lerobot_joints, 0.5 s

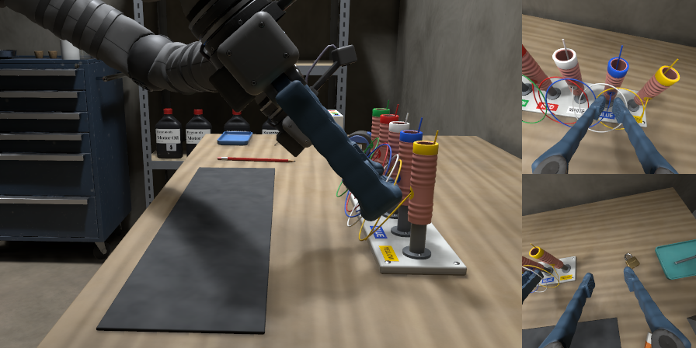R joints 64 61 -72 119 67 -89 93, 599 -304 150, 64 -7 -76, -11 -99 0, 60. L joints 57 5 -72 80 38 -88 91, 685 -75 74, 74 -8 -67, -11 -99 0, 15. Camera 483 -712 270, 6 96 -26, 100 -6 0
{"right_j1.pos": 64.4, "right_j2.pos": 60.6, "right_j3.pos": -71.8, "right_j4.pos": 119.1, "right_j5.pos": 66.7, "right_j6.pos": -88.8, "right_j7.pos": 93.0, "right_grip.pos": 48, "left_j1.pos": 56.7, "left_j2.pos": 5.1, "left_j3.pos": -72.5, "left_j4.pos": 80.2, "left_j5.pos": 37.6, "left_j6.pos": -87.9, "left_j7.pos": 91.3, "left_grip.pos": 12}

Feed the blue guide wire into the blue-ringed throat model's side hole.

{"right_j1.pos": 64.4, "right_j2.pos": 60.5, "right_j3.pos": -71.8, "right_j4.pos": 119.1, "right_j5.pos": 66.7, "right_j6.pos": -88.8, "right_j7.pos": 93.0, "right_grip.pos": 48, "left_j1.pos": 55.1, "left_j2.pos": 6.9, "left_j3.pos": -70.8, "left_j4.pos": 89.4, "left_j5.pos": 40.3, "left_j6.pos": -97.0, "left_j7.pos": 95.0, "left_grip.pos": 12}
